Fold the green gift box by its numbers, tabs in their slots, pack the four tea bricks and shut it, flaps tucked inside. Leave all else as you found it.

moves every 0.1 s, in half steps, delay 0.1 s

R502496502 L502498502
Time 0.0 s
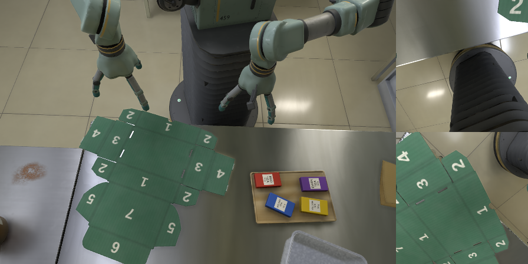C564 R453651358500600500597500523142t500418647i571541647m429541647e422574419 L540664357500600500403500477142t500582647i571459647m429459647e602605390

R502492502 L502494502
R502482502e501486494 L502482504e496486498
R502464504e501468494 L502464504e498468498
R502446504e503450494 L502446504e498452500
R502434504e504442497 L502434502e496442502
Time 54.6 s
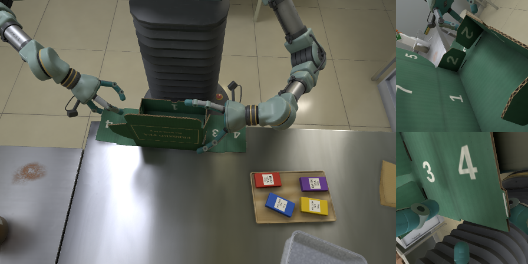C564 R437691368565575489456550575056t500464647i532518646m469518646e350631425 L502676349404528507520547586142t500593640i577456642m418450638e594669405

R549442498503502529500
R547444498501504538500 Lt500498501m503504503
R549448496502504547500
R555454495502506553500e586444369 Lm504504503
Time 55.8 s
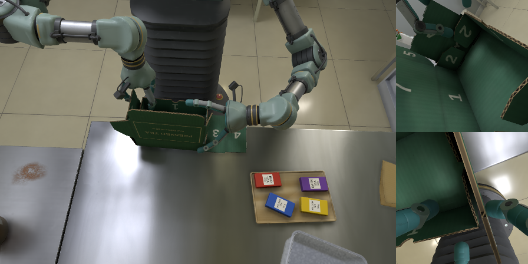C564 R461674365504599490440510580056t500464647i531518647m469518646e389610378 L502676349404528507520548586142t500592641i578456642m419452640e594669405

R418476510496482463500
R402474512493478455500i499498500
R396474512492474453500 Lm503504502
R390484507485466456500i500500499
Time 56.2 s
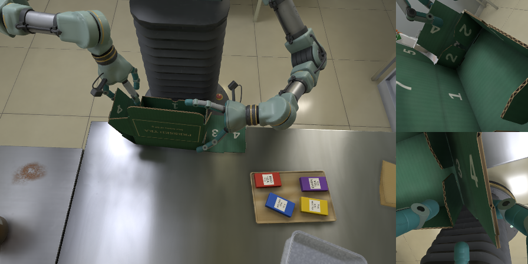C564 R449671366525596489436525573054t500464647i530516647m469518646e371613391 L502676349404528507520547586142t500592640i578456642m420453640e594669405

R385494500480458461500i501502500
R382508494474450469500i502502500
R380516490469444472500 Lm501502501
R387534486462440477500i501501500 Lt500498502
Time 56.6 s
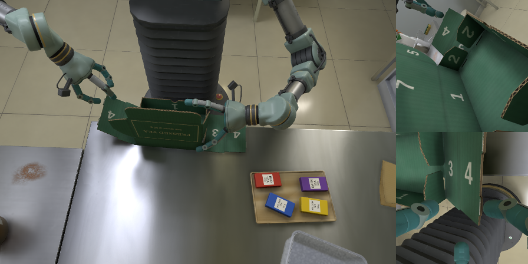C564 R430670366549587488429547552055t500464647i531517646m469518646e351618418 L502676349404528507520547586142t500592641i578456642m420453640e594669405

R397550484458440483500
R425572485457444491500 Lm501502501
R457584487460450497500 Lm501502501
R507572491470464494500 Lt500498501m501502501
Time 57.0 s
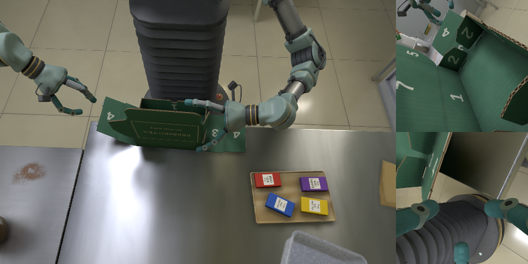C564 R414679363561578488423562514056t500464647i531518646m469518646e346621432 L502676349404528507520547586142t500593641i578456642m420453640e594669405

R549546494484478486500 Lm501502501
R575510497492490481500
R579482497496496479500e512514471 Lm501502501
R579462497498498482500e512504469
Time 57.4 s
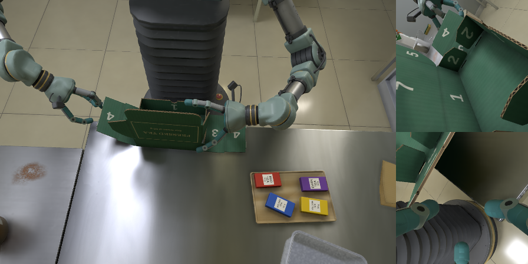C564 R421687362568572488427569498056t500464647i531518646m469518646e347626429 L502676349404528507520547586142t500593641i578456642m419452640e594669404

R575454497
R577452497 Lm501502501
R575456499500500498500
R577464497
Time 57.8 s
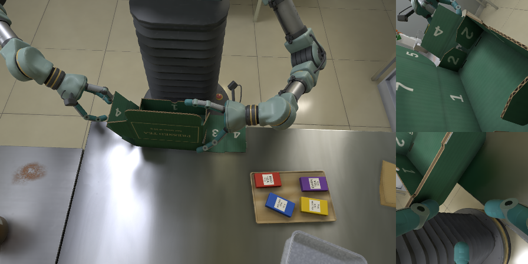C564 R434680361573567489432573497056t500464647i531518646m469518646e349626424 L502676349404528507520547586142t500593641i578456642m419452639e594669404

R577472499 Lt500497501
R575484499500500502500 Lt500497500
R571494498499500506500
R563506499500502514500
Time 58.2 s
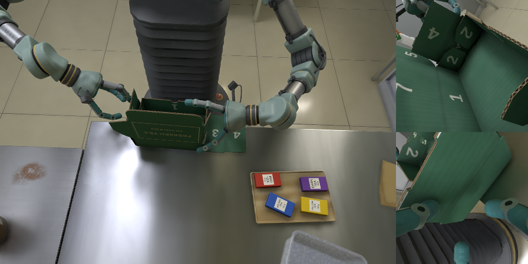C564 R446676360573568489432573497056t500464646i531518646m469518646e353627417 L502676349404528507520547586142t500592641i578456642m419452639e594669405

R553512498501502522500 Lt500499501m502502502
R542514501501504528500 Li498501501m504504503
R532518502502504534500t500498501 Lt500495502i493504503m509506505
R522520505501504538500t500497501 Lt500491504i488506505m513509507
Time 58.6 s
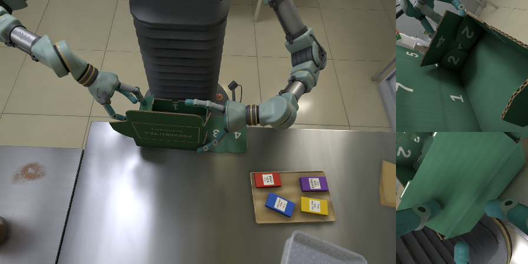C564 R455678360564576488423564499055t500465646i531518646m469518646e358626407 L502676349404528507520548586142t500593640i577456643m418452639e594669405

R515524506503504541500e550468434 Lt500493504i492504504m510507506
R511528507498506546500 Lt500493504i494503503m509507506
R509528507496508552500t500498500 Lt500496502i500500501m504504503
R507526505492508551500 Lt500498501i503499499m501503501
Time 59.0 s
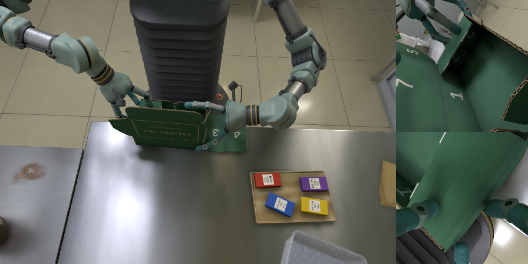C564 R457683360544589487410544501056t500463647i531518646m469518646e366621397 L502676349404528507520548586142t500588643i567461647m424454642e594669405

R506522503492506547500t500499500i498499500m502499500 Li504498499m500503501
R502518502493506537500i492495500m509495500 Lt501500500i504497498m499502500
R500516502496504532500t500507499i493496499m507497499 Li504498498
R498514502497504526500 Li503498498
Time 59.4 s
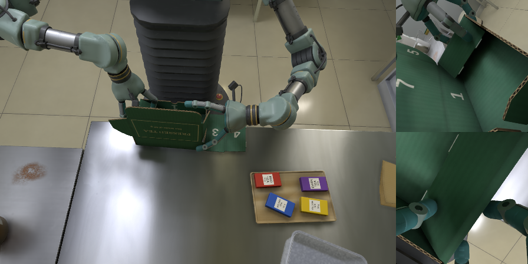C564 R457686360519596482402520504051t500462646i527515646m473515646e377616386 L502676349404528507520548586142t500589642i571459646m422455641e594669405

R496516503499504526500t500509498i496498498m504498498 Lt501500500m500501501
R496516503499506526500t500507499i496498499 Li502499499
R496516503499506528500m503498499
R496516503499506526500t500504500i497498500 Lm501501500
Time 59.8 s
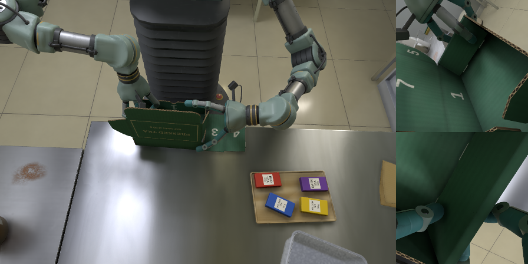C564 R457689360507598481400508505039t500470645i523513645m477513644e385613380 L502676349404528507520548586142t500590642i574458644m421454641e594670405

R494512501499504522500m502498500
R494506501499502510500t500504500i497498499m503498500
R492500503498498498500t500505500i496498499m504498500
R491500505497496488500t500506499i495497498m505497499
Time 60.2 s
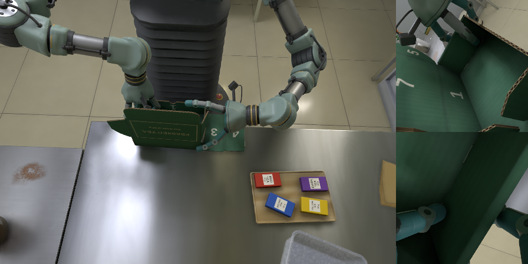C564 R456691360494598480400495508034t500472645i520512645m480512644e393611376 L502676349404528507520547586142t500590642i574457644m422455641e594670405

R489500505496496481500t500508498i494496498m506496498
R489500505497496477500t500509497i494494497m506495497
R490498503497496477500t500510497i494494497m506494497
R492496503499494478500t500511496i494494497m506494497
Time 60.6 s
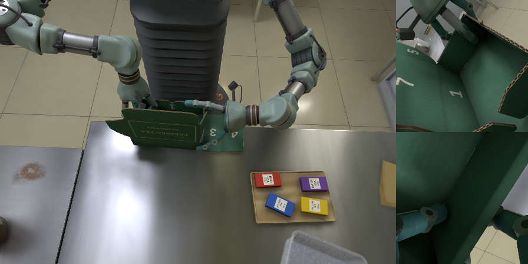C564 R455691361502598478400504506028t500474646i516511644m483511644e386613379 L502676349404528507520547586142t500590642i574457644m421455641e594670405

R494496503498494480500t500512496i493493497m506494497 Lt500501500m501501501
R496496503498496486500t500513495i493492497m506494497
Rt500515494i493492496m507493496 Lt500499500
Rt500517494i493490496m507492497
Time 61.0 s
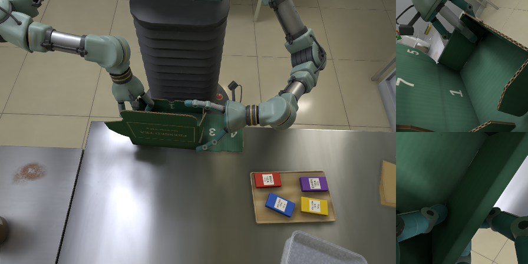C564 R454691361514596478401515503023t500474646i513510643m486510643e378616385 L502676349404528507520547586142t500591641i574457644m421455641e594670405

Rt500518493i493489495m507491496
hold
Rt500519491i492487493m507489494
hold
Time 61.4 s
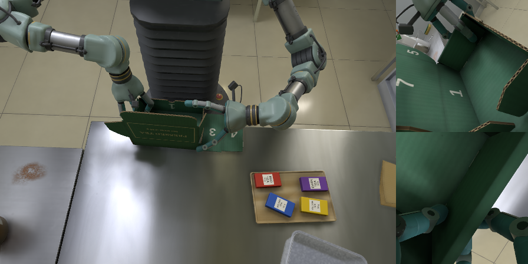C564 R454691361515596477401516503021t500475646i512510644m488509643e378617385 L502676349404528507520547586142t500590641i574457644m421454641e594670405

Rt500521490i491485492m508487493
R498496502
Rt500523489i491485492m508487493
Rt500523488i492485492 Lt500499501m501501501
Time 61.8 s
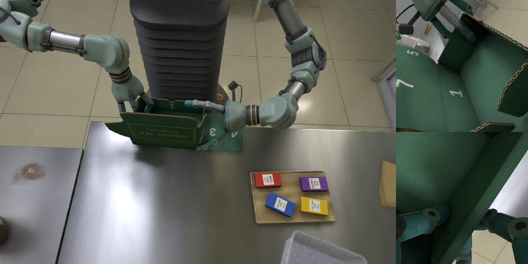C564 R454691361515596477401516503015t500477645i509508642m491507641e378617385 L502676349404528507520547586142t500591641i574457644m421454641e594669405

Rt500524488i492485493m508487494
Rt500521489i492487493m508489494
Rt500520489i491487493m509489494
Rt500521487i490486491m509488492
Rt500522486i490485490m509487491 Lt500499501m501501501
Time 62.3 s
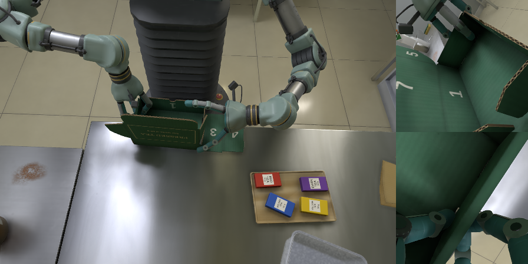C564 R454691361515596477401516503005t500484644i506505641m494504641e377617386 L502676349404528507520547586142t500591641i574457644m419453640e594669405

Ri489485489m510487490 Lt500500499m501500500
Rt500513493i493493495m506493495 Lt500499500m501500500
R498496504t500501500i499499500m501499500
R495496505t500499500i501501500m499501500 Li501499499m502502501
R493494505t500497500i503501500m498501500 Lt500496502i495503502m508505504
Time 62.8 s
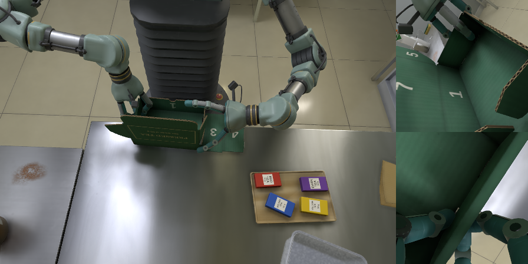C564 R454691361515596477401516503005t500483644i506505642m494505641e378616385 L502676349404528507520547586142t500591641i574457644m419452639e594669405

R494486503500500496500t500497500i503502500m497502500 Lt500491504i489506505m513509507
R494468499501498490500t500493500i510505502m490505502 Lt500486506i483510507m518512509
R495448495502498484500t500486501i515508503m484508504 Lt500491504i491505503m511509506
R495430491503496476500t500489502i515508504m485508504 Lt500494503i497502501m505506504
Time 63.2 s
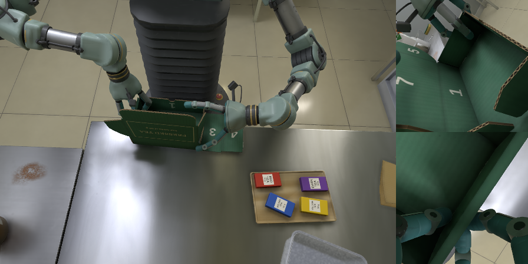C564 R453689361517596477402518503015t500478645i511507642m490507642e375616387 L502676349404528507520547586142t500587643i565462648m426455643e594670405

R497424490502498470500t500507501i497497503m503498503 Lt500498501i504498499m500504501
R500426486501500462500t500510501i494496502m506496502 Lt500499501i507496498m498503500
R504440486502504454500t500511501i491494501m509495501 Li507496498m498502500
R508464485502510448500t500511500i495497500m504497500 Lt501500500i506497498m498501500
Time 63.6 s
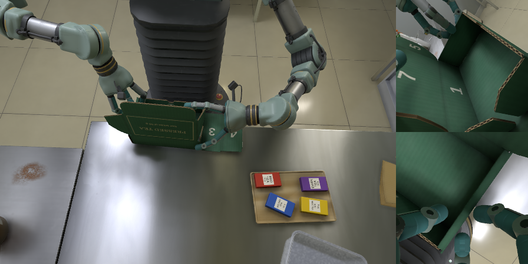C564 R453677359532592479406534502026t500477646i517510647m483510647e368614394 L502676349404528507520547586142t500586644i564463649m426456644e594670405

R512482485502514446500t500508500i495497500m505496500 Li504497498m500501500
R514494486502514446500t500506500i496498500m505494499 Lt500499500i503498498
R514498488503512456500t500503499i495497498m505493497 Lt500499500i503498499
R509500493501508472500t500510495i486492492m514488491 Lt500499500
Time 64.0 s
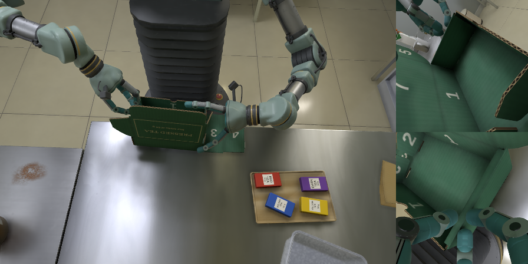C564 R455672356557579477420560508013t500487647i511506647m487512648e360621404 L502676348404528507520548586142t500588643i570459646m419453640e594669405

Rt500516491i480488486m520483485 Lt500501500m506503504
Ri484491489m517485488
R506498501t500506497i491495495m508492495
Rt500498501i499501500m498497501
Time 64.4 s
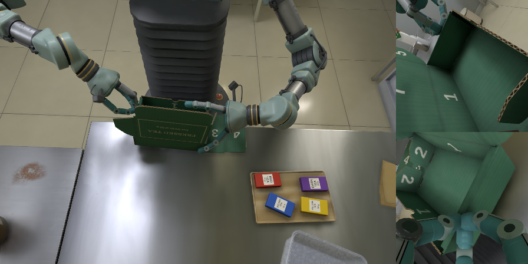C564 R455672355565572476428569511000t500493644i505502644m495506643e358624407 L502676348404529506520548586142t500589643i573458646m418453639e595669405

Rt500495502i504504502m493500503
R498496502t500498500i500502500m497498500 Lt500498501
R490490503t500502499i497500499m500495499
R488478499500496500500t500508497i490495495m508491495e496480502
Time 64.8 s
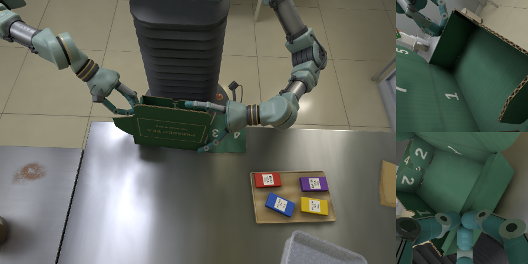C564 R455672355565572476428569511005t500489645i508505645m492509645e358624408 L502676348404529506520548586142t500590642i572458646m419453640e595669405

R495468495t500513493i484491489m515489489e501476494
R513468490500494500500i485491489m515491490e515484478 Lm503503502
R532478488t500504497i493496495m507496496e522492466
R537496490t500497501i501501501m498501501e526506465 Lm502503502
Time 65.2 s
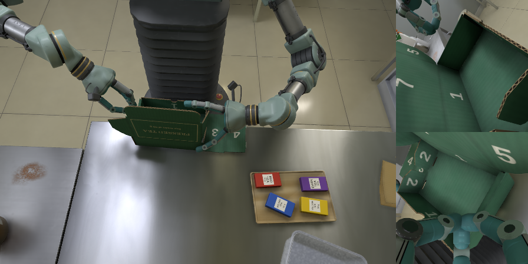C564 R454668354566572477428569510000t500493644i505503644m494503643e357621408 L502676349404528507520547586142t500590642i572458646m421453641e594670404

R529514495i502501501m498501501e521510472
R514522500e512516487 L502498502498500502500
R504526502t500502499i498499499m502499499 L500500504496500502500
R498526504t500508496i490495494m509495495 L499500506
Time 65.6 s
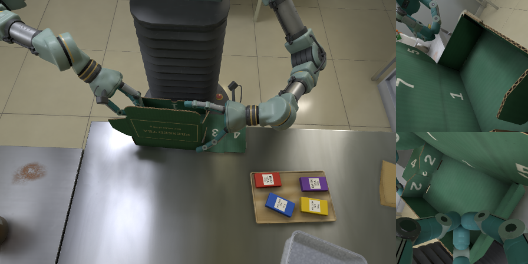C564 R459669352566572478428569509002t500490645i507504645m491504644e361622403 L502676349404528507520548586142t500590642i572458646m420453641e594670405

R495528505t500513493i484491488m516491489 L499502506494500499500
R496528503t500510495i487493491m513493492 L501502506
R496526503t500502499i496497497m504498498 L502502504494500499500
R498516504t500497501i502501501m498502501
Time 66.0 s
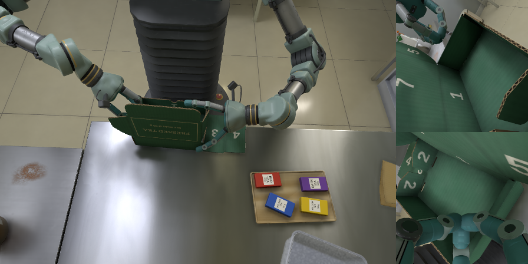C564 R459674353566572478428569509000t500493644i505503644m494503643e360625404 L502677349404528506520550584142t500590642i572458646m420453641e594670405

hold
hold
Rt500504498i494496497m505497497
Rt500511495i486492491m513492492
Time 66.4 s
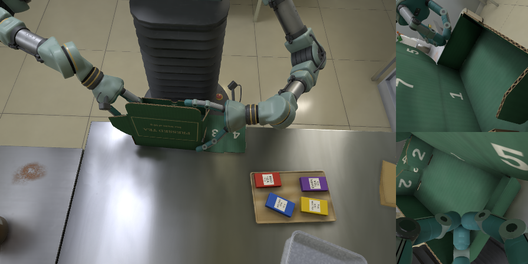C564 R458676353566572477428569509002t500490645i507504645m492504644e360626404 L502677349404528506520551584142t500590642i572458646m421453641e595670406

Rt500515492i482490487m518490488
Rt500508495i489494492m511494493
Rt500501499i497499498m502499499
Rt500497501i502501501m497502501
hold
R502498500
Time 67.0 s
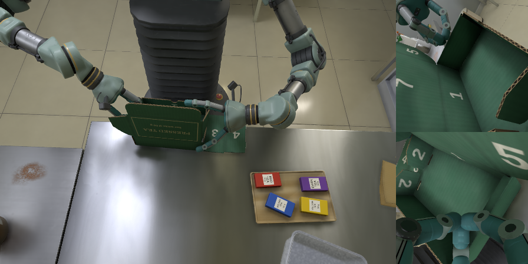C564 R458676353566572478428569509000t500491644i506503644m492503644e360626404 L502677349404528506520551584142t500590642i572458646m421453641e595670406

Rt500505498i493496496m506497497
Rt500512494i485492490m515492491
Rt500516491i481489486m519490487
Rt500509495i488493492m512494493
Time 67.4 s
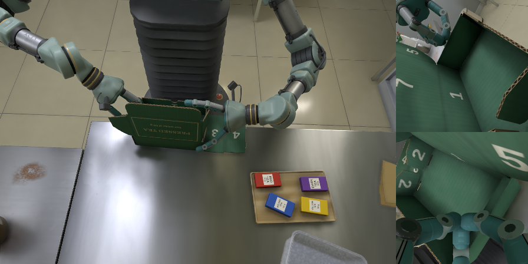C564 R458676353566572478428569509000t500491644i505503644m493503643e360626404 L502677349404528506520551584142t500590642i572458646m421453641e595670406

R502500504500502500500t500502499i496497498m503498499
R502508504500504500500t500497501i502501501m497502502
R501514506500506500500
R502520504
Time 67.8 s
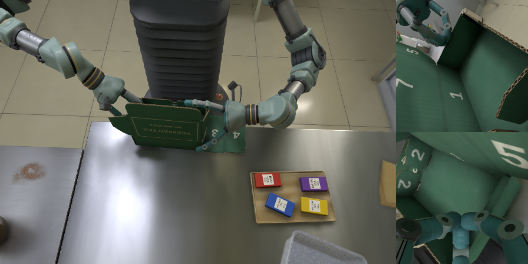C564 R458677353566572477428569510001t500490645i506503645m492503644e360626404 L502677349404528506520551584142t500590642i572458646m421453641e595670406

R502520502t500504498i495497497m504499498 Lt500499501m501502501
R504524500t500509495i489494493m510496494 Lt500499500m500501500
R506526501t500505497i494498497m504501498 Lt500501499i501499499m499499499
Rt500501500i500503501m498506502 Lt500503498i503498498m498499498
